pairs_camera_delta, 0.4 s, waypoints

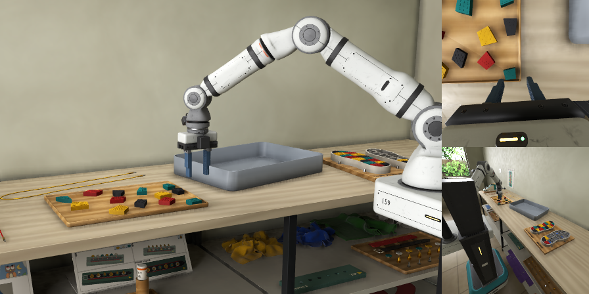R -70 74 1682, -1 98 19, 85 -9 52, 49. Base. Camera 492, 1 -98 -19

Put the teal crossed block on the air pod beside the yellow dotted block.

position x=-15 y=+36 z=-2 rotation rx=-0.1 ry=-0.1 rz=+0.4 | base forward=+0 left=+0 turn_left=+0.0
